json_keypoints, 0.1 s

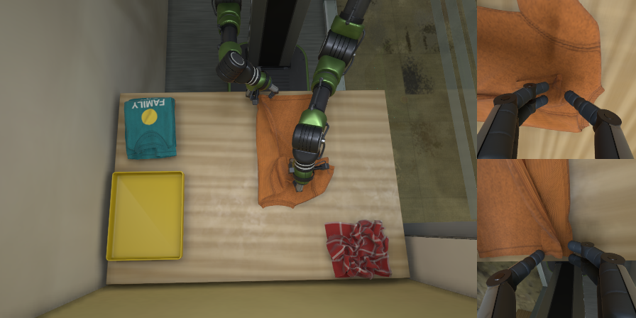R 373 -93 36, 0 23 -97, -8 -97 -23, 36, tips 0 -27 146, 12 26 146, -12 26 147. L 687 5 61, 0 0 -100, 100 6 0, 24, tips 0 21 146, 12 -20 147, -12 -20 146. Base. Camera 859 -205 1093, -22 1 -97, 1 100 1
{"right": {"points": [372.9, -120.9, 152.2, 375.3, -65.9, 42.0, 370.8, -119.7, 29.0], "thumb": [0.0, -27.1, 145.6], "index": [11.5, 25.6, 146.4], "middle": [-11.5, 25.5, 146.8]}, "left": {"points": [687.3, 4.8, 181.3, 709.0, 6.0, 61.3, 665.5, 3.5, 61.3], "thumb": [0.0, 21.0, 145.5], "index": [11.5, -19.7, 146.6], "middle": [-11.5, -19.8, 146.4]}, "base": [0.0, 0.0, 0.000]}

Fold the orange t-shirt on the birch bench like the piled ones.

{"right": {"points": [372.6, -108.1, 151.8, 375.0, -53.0, 41.6, 371.2, -107.2, 28.7], "thumb": [0.0, -27.2, 145.5], "index": [11.5, 25.8, 146.4], "middle": [-11.5, 25.7, 146.8]}, "left": {"points": [684.3, 9.6, 200.6, 706.1, 11.0, 80.6, 662.2, 8.0, 80.6], "thumb": [0.0, 21.2, 145.5], "index": [11.5, -20.1, 146.5], "middle": [-11.5, -19.9, 146.3]}, "base": [0.0, -0.2, 0.000]}
